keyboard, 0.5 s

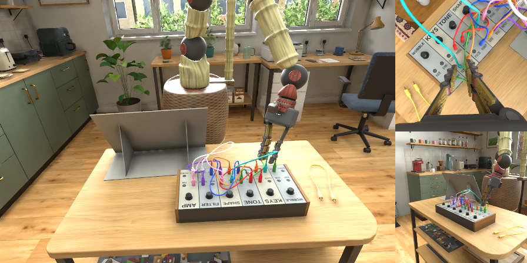R 229 457 644, -28 92 -29, -73 0 69, 20. Base. Camera 576, -2 48 88, 100 4 0

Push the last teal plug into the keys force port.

> d12 r47 w9 e2 z6
